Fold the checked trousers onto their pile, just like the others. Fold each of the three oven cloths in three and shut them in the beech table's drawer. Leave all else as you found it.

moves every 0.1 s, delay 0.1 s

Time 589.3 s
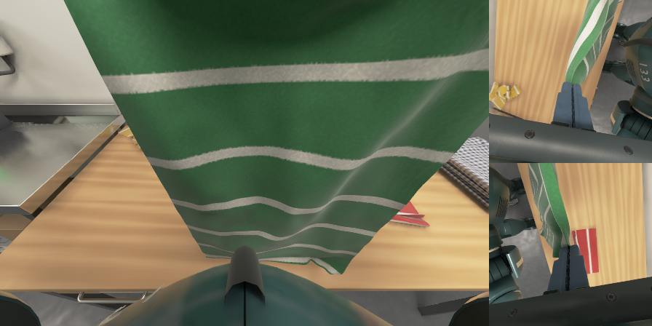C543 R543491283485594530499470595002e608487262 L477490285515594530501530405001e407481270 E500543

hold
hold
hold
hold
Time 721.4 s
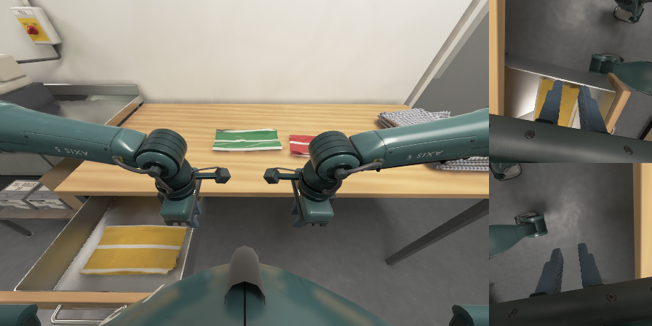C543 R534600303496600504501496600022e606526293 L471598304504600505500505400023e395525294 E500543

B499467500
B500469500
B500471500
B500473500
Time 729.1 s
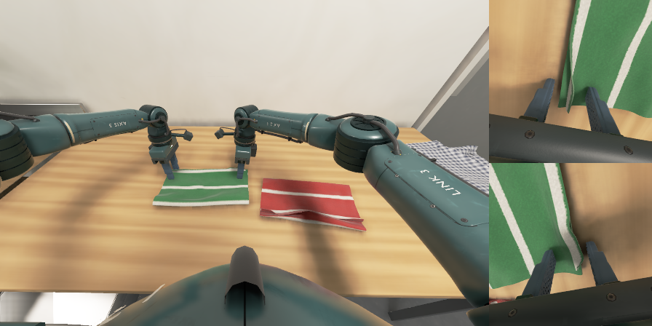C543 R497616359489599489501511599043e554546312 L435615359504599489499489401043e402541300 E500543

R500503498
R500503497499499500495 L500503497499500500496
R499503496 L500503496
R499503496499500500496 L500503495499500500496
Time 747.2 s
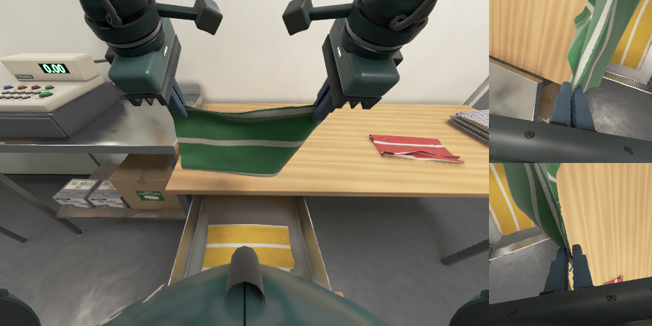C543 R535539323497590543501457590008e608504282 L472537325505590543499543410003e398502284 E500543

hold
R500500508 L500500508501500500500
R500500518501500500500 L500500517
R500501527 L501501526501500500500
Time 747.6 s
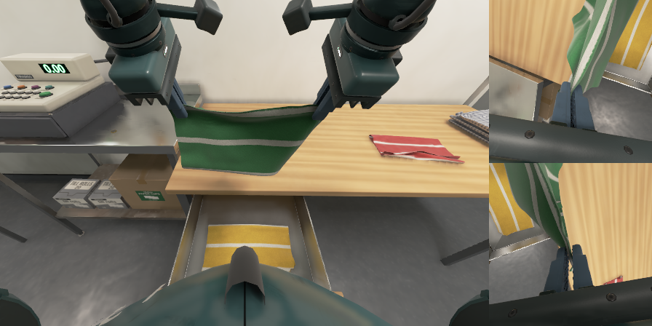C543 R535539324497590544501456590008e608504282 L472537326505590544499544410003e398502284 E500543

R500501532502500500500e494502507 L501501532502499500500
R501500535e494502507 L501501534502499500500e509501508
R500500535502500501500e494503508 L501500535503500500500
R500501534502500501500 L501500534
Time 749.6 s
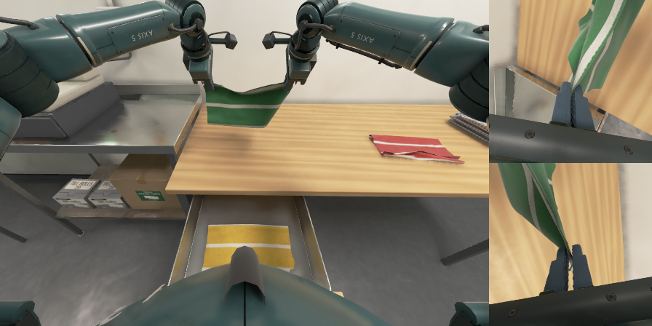C543 R535552394497583556501444583008e583518305 L473551395504583556499556417003e425517306 E500543

R500532502e504511502 L500533502e497510502
R500536501e504513502 L500536501
R500537500499500501500 L500536500499500500500
R500536497498500501500 L499536496498500500500
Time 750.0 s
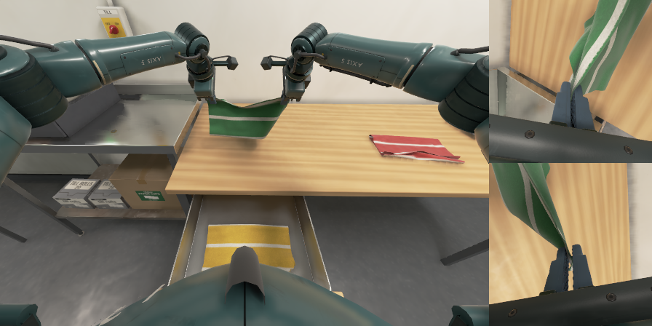C543 R535565395497583556501444583008e584523306 L473564396504583556499556417003e424521307 E500543

R500533493498500500500 L499533492498500500500
R500532488498500500500 L500532487498500500500
R500531485497500500500 L500531485498500500500
R500531484496500500500 L500531483497500500500
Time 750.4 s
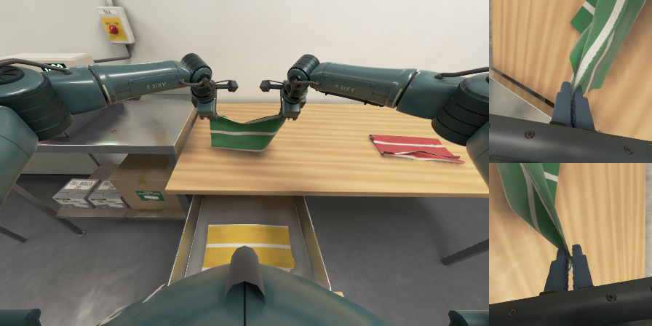C543 R535580392496584554501446584008e586529306 L473578393504584553499553415003e421527308 E500543

R499530483496500500500 L499529482496500500500
R500529481496500500500 L499529481495500500500
R500529479495500500500 L499528479495500500500
R500527478494500500500 L500527477494500500500
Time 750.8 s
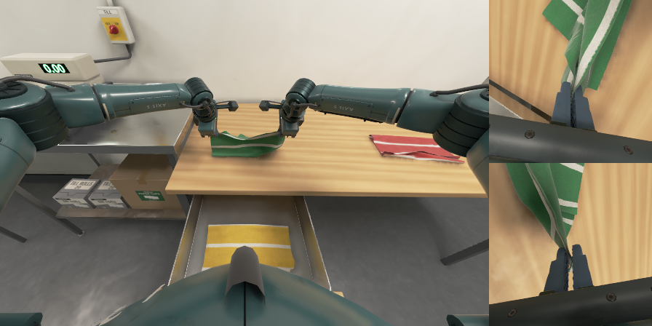C543 R535593384496587549501451587008e590533305 L473591386504587549499549413003e418532307 E500543

R500525476494500500500 L500526475494500500500
R500523473493500500500 L499523474493500501500
R499521472493500500500 L499521472493500501500
R499519470492500500500e506502497 L500517470493500500500
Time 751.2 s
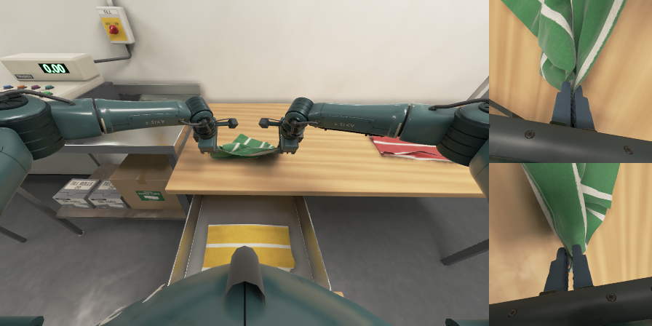C543 R535604374496591541501459591008e593537304 L473602376504591541499541409003e414535306 E500543

R500515470492500500500 L499515469493500500500
R500510475494500500500 L499511474493500500500
R500507482496500500500 L500507481495500500500
R500504490 L500503490
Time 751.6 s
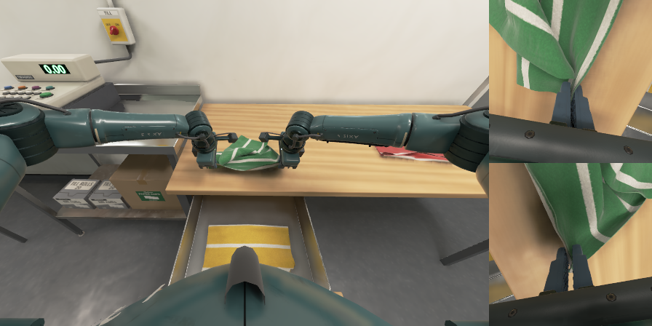C543 R535611362496595532501468595008e596538303 L472610363504595532499532405003e411537305 E500543

R500501497499500500500 L500501497499500500500
R500500500
hold
hold
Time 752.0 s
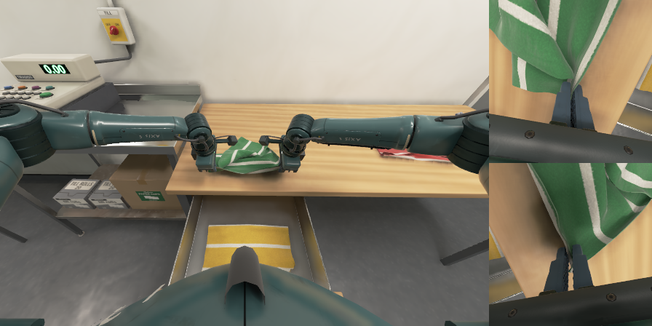C543 R535612359496595530501470595008e596539302 L472610361504595530499530405003e410537305 E500543

hold
L500500500500500500512
L500499502
L500498504500501500500
hold
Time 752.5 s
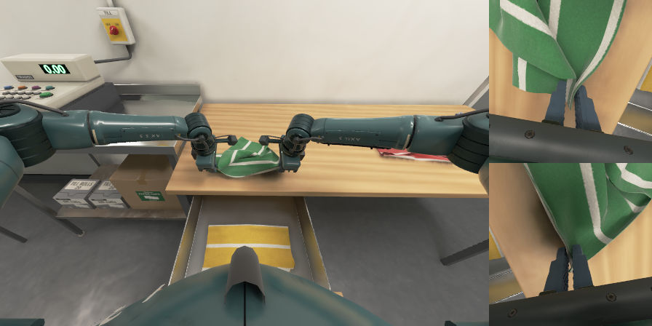C543 R535612359496595530501470595008e596539302 L472610361504595530499530405015e411537305 E500543

hold
L500495499
L499490497
L499492497
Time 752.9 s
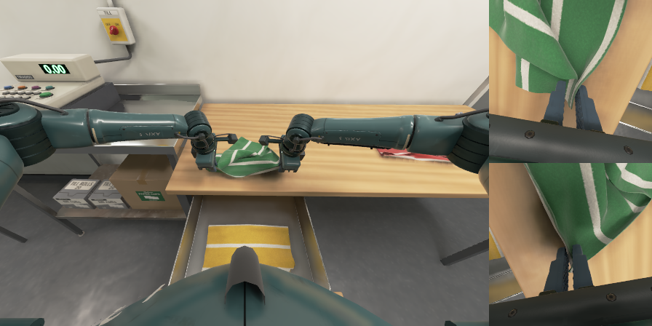C543 R535612359496595530501470595008e596539302 L473608362504595530498530405015e411537305 E500543

hold
hold
hold
L503497498498500499517
L506494496497500498500
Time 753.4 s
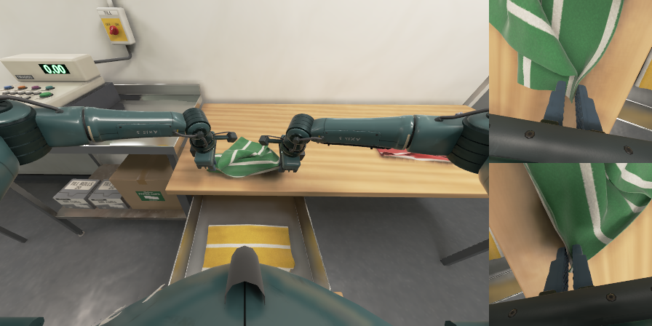C543 R535612359496595530501470595008e596539302 L472607361504595530498530405015e410536304 E500543

L510493495496500497500
L512495493495501497500
L514499493494501497500
L515503493493500497500
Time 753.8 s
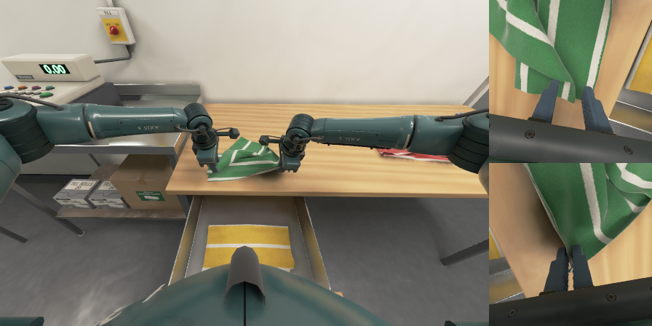C543 R535612359496595530501470595008e596539302 L476605359508597524499524403032e411536305 E500543

L512506495494500498500
L509508496495501498500
L505510498496500499500
L503513499497500499500
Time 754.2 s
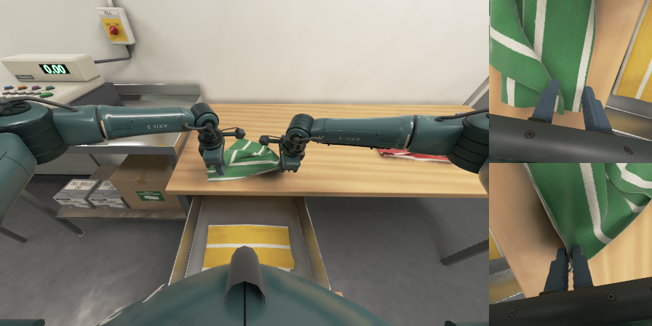C543 R535612359496595530501470595008e596539302 L481607357512598515499516401032e414538306 E500543

L501513499497500500500
L500510500
L500505500
hold
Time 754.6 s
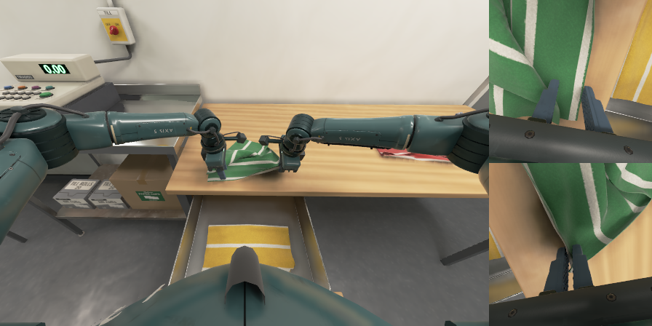C543 R535612359496595530501470595008e596539302 L482612356512599511499512401032e416541307 E500543

hold
L500500500
L500500500500500500494
L498500498499500500500
L495500496498500501500
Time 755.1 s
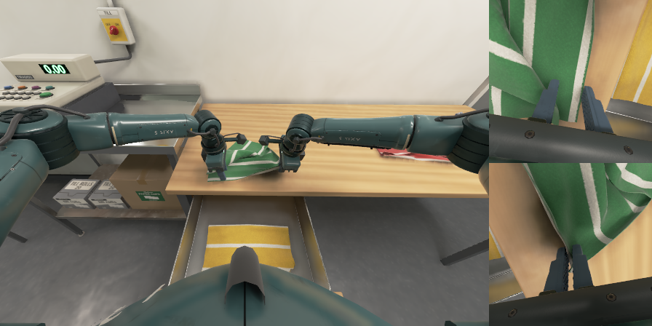C543 R535612359496595530501470595008e596539302 L482612356512599512499512401029e416541307 E500543

L492501496498500503500
L490501496497500503500
L489502496497500503500
L488503497497500504500
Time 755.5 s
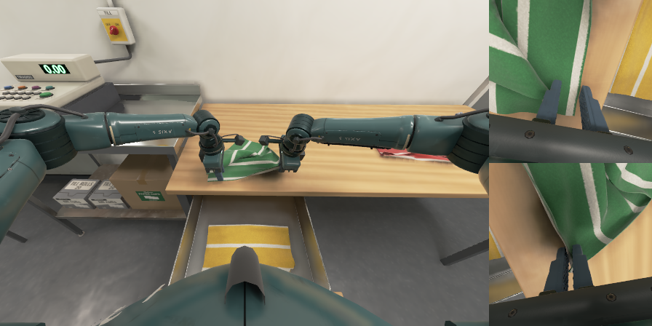C543 R535612359496595530501470595008e596539302 L479613355509599508499508400026e415541307 E500543

L490504499
L494504500498500502500
hold
L499501500
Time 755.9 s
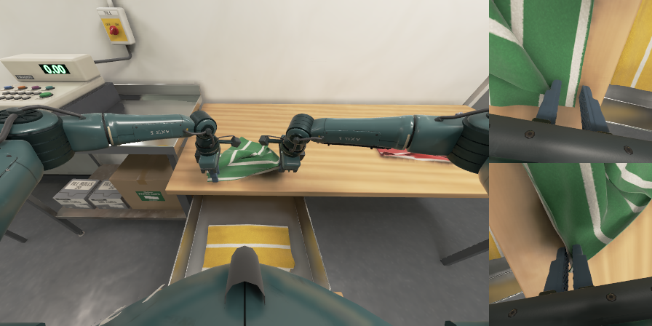C543 R535612359496595530501470595008e596539302 L475614354505600505499505400026e415541307 E500543

hold
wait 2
L500501500
L500502500
L500503500
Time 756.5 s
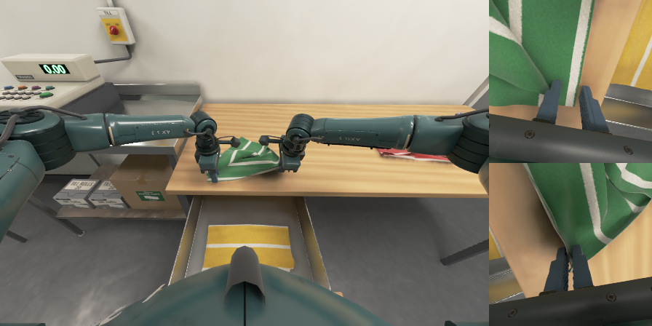C543 R535612359496595530501470595008e596539302 L475615354505600504499504400026e415541307 E500543

L501503500
L501503500
L500503500
L500503500
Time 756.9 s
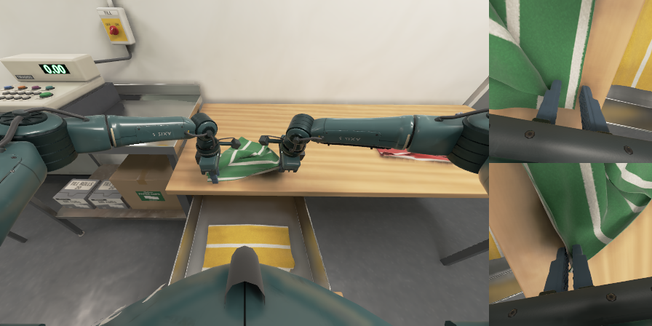C543 R535612359496595530501470595008e596539302 L475616354505600504499504400026e415542307 E500543

L500503500500500500496
L500503501
L499503501500500500495
L499503502
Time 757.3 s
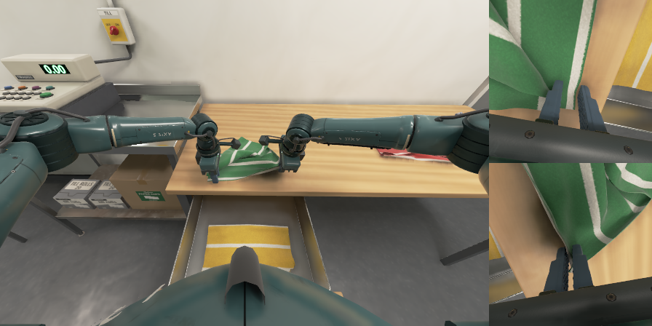C543 R535612359496595530501470595008e596539302 L475616354505600505499505400019e416542307 E500543

L500503502500500500495
L500503502
L500503502499500500493
L500503504499500500493
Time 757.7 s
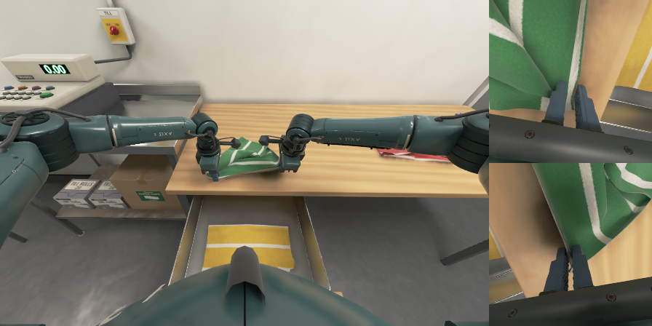C543 R535612359496595530501470595008e596539302 L475616355505600505499505400010e416542307 E500543

L499504503
L499503502500500500495
hold
hold
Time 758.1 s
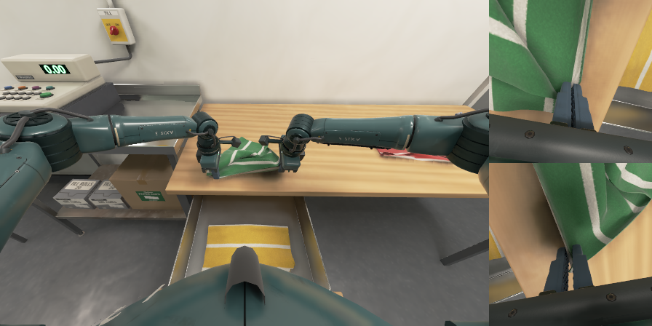C543 R535612359496595530501470595008e596539302 L475616356505600505499505400002e417542307 E500543

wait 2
R500495498499500500500 L498495501501500501500
R500489496498500500500 L498487501503500501500
R500486495498500500500 L498481501505500500500
R499486494498500500500 L498480500505500500500
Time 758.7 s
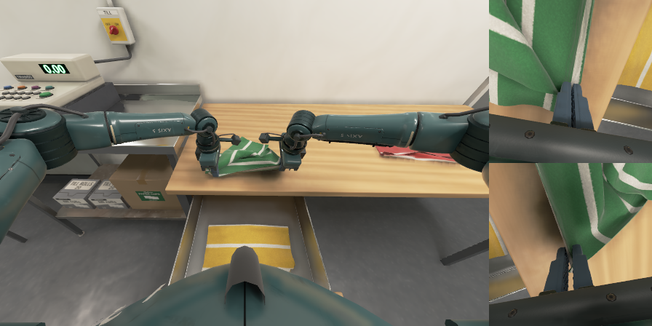C543 R535609358496596528501472596008e597538302 L475612356504600508499508400002e416541307 E500543

R499486494497500500500 L498480500504500501500
R499487495 L498482500504500501500
R500492497 L499488501
R500498498499500500500
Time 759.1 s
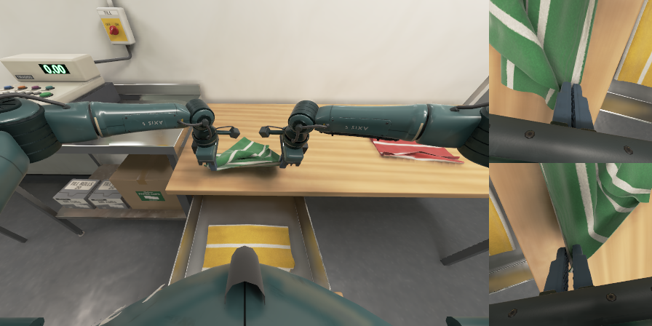C543 R534603356496597526501474597008e597535301 L474604357504599515498515401002e413536306 E500543

hold
hold
hold
hold
R500492502 L500490502502500500500
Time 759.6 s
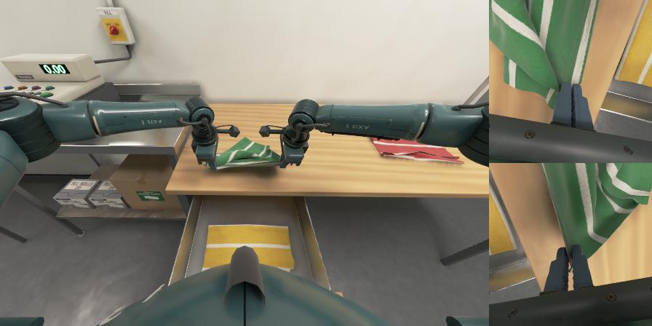C543 R534603356496597525501475597008e598535301 L474604357504599514498515401002e413536306 E500543

R500482504501501499500 L500479504503500500500
R500471505502501499500 L500466506505499500500
R499465506502500500500 L500461507506499500500
R500462506502500500500 L501456508507500500500
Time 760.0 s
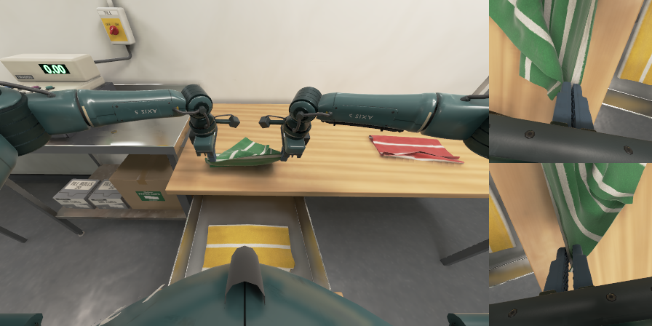C543 R534595357497596526501474596008e597532301 L474594358504598520499520402002e412532305 E500543

R499461506502500500500e498481497 L501455507506500499500
R499460506503500500500e496478497 L501455507507500499500
R499458506504500499500e498481496 L500456507507500500500
R500458507505500499500e498483496 L500457507507500500500
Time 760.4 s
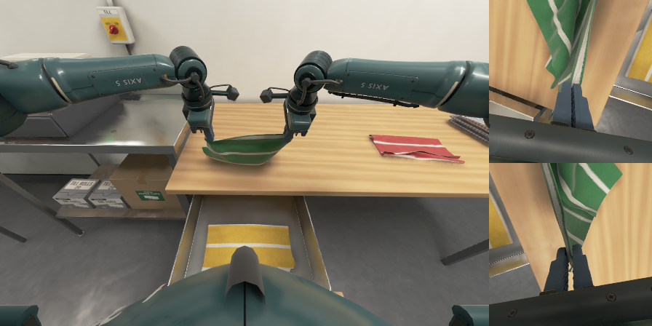C543 R534577360497595530501470595008e597523300 L474574361505595530499530405002e411523303 E500543

R500457507506500500500 L501456508507500500500
R500455507507500500500 L500455509508500500500
R500455507508500500500 L500456508508500500500e503479494
R500454506508500500500 L500455507508500500500
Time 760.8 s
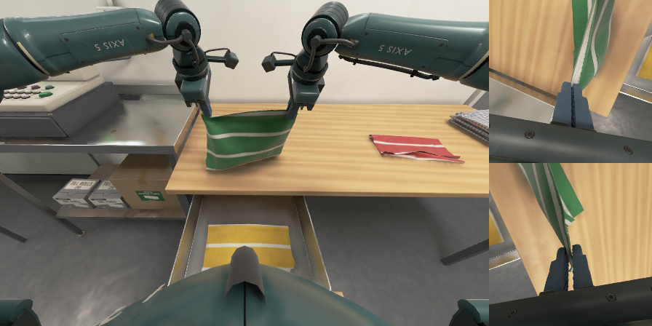C543 R534558363497592539501461592008e596516298 L474555365505592540499540408002e411515301 E500543

R500455504507500500500 L500456505507500500500
R500455503507500500500 L500456504508500500500
R500456502508500500500 L500456502508500500500
R500455501508500500500 L500455501508500500500
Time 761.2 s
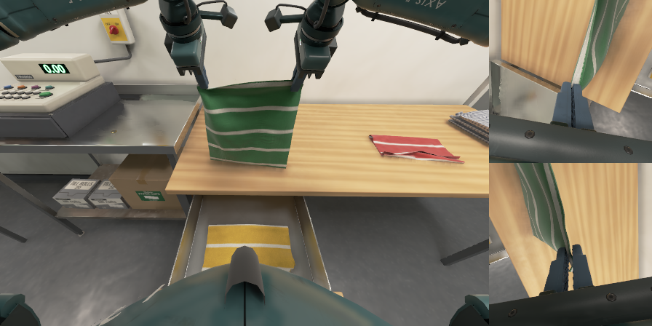C543 R534539365497587549501451587008e595509296 L474536367505587550499550413002e412508298 E500543

R500455500508500500500 L500455501508500500500
R500456500508500499500 L500456501508500500500
R500455500508500499500e494481490 L500455500509500500500
R499455498508500500495 L500454499509500500500
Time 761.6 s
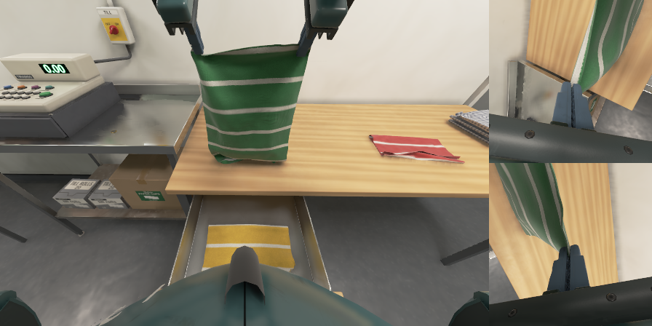C543 R534520366497580559501441580002e593502293 L474517367505581559499559419002e414501295 E500543

R500454497508500500500 L500454498508500500500
R500456496508500500500 L501456497508500500500
R500458495507500500500 L500458495508500500500e507482488
R499466494506500500500 L500465495506500500500
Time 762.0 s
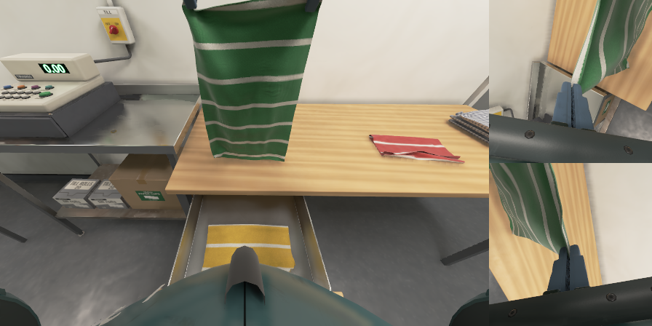C543 R534500364497573568501432573002e590494289 L474497366505573568499568427002e417494291 E500543

R500476495504500500500 L500476496504500500500
R500488499 L500489499
R500496501501500500500 L500497500
L500500500
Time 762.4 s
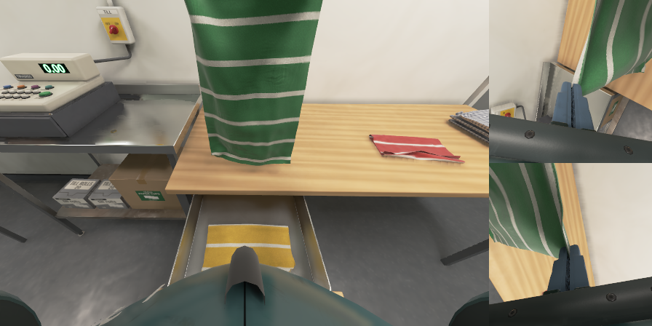C543 R534491363497570571501429570002e588491286 L474488364505570572499572430002e419489288 E500543

hold
hold
hold
hold
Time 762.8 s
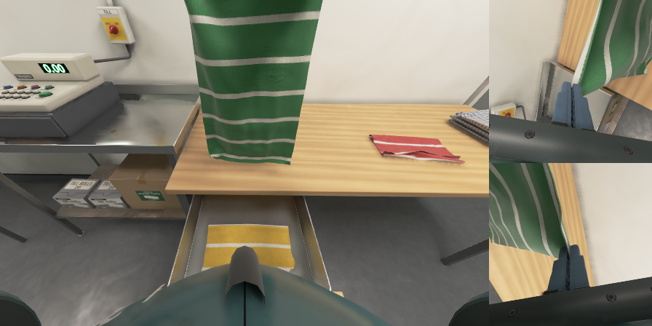C543 R534491363497570572501428570002e588491286 L474488364505570572499572430002e419489288 E500543

hold
hold
hold
hold
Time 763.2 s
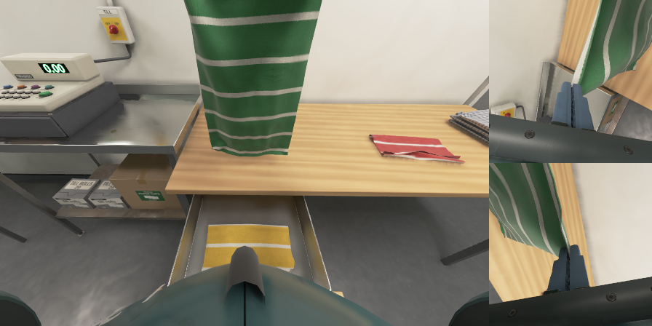C543 R534491363497570572501428570002e588491286 L474488364505570572499572430002e419489288 E500543

hold
hold
hold
hold
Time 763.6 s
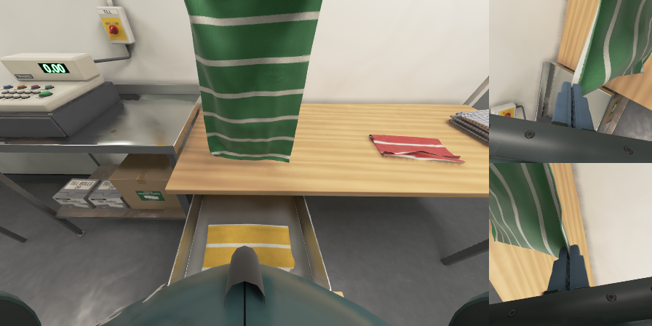C543 R534491363497570572501428570002e588491286 L474488364505570572499572430002e419489288 E500543

hold
hold
hold
hold
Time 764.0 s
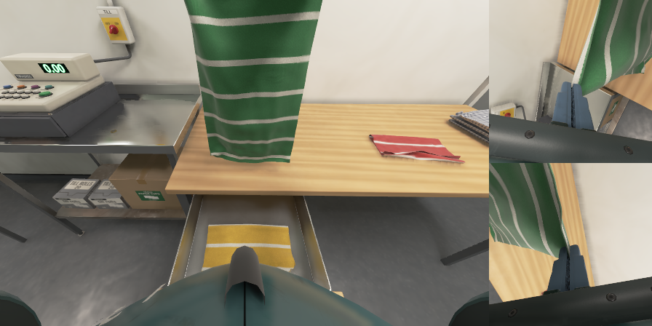C543 R534491363497570572501428570002e588491286 L474488364505570572499572430002e419489288 E500543

hold
hold
hold
hold
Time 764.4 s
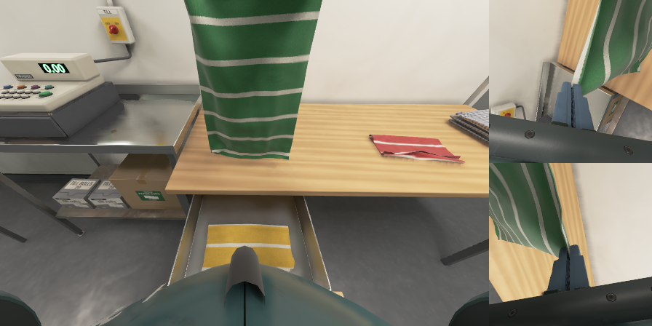C543 R534491363497570572501428570002e588491286 L474488364505570572499572430002e419489288 E500543

hold
hold
hold
hold
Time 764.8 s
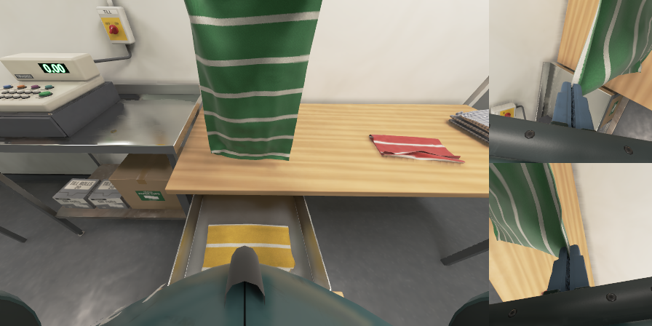C543 R534491363497570572501428570002e588491286 L474488364505570572499572430002e419489288 E500543

hold
hold
hold
hold
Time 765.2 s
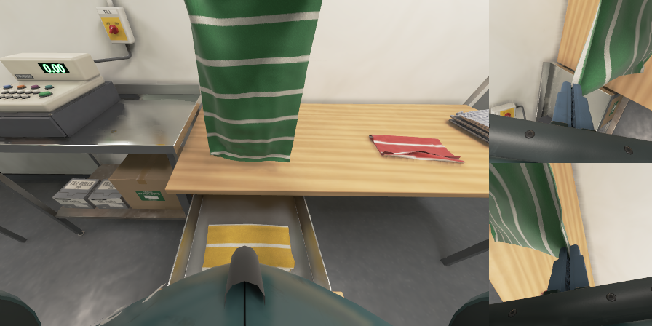C543 R534491363497570572501428570002e588491286 L474488364505570572499572430002e419489288 E500543

hold
hold
hold
hold
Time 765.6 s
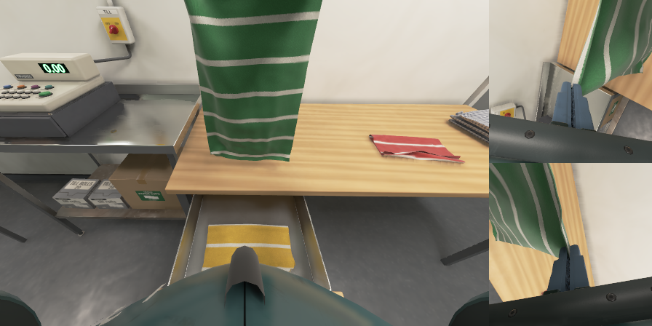C543 R534491363497570572501428570002e588491286 L474488364505570572499572430002e419489288 E500543

hold
hold
hold
hold
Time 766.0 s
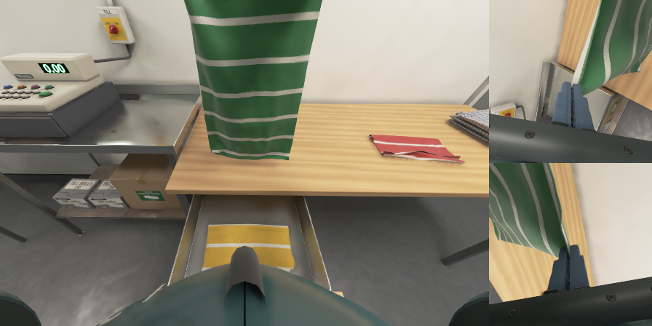C543 R534491363497570572501428570002e588491286 L474488364505570572499572430002e419489288 E500543

hold
B500498500
B500495500
B500492500
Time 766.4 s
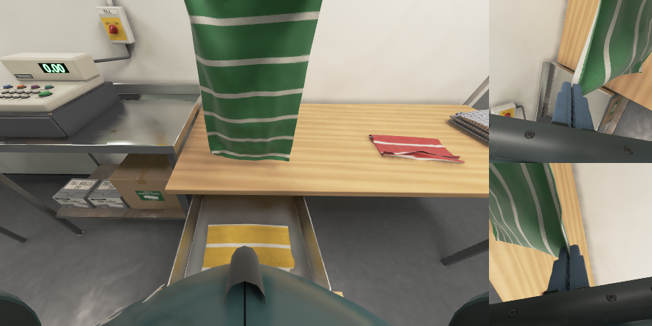C543 R534491363497570572501428570002e588491286 L474488364505570572499572430002e419489288 E500543

B500490500
B500487500
B500484500
B499482500
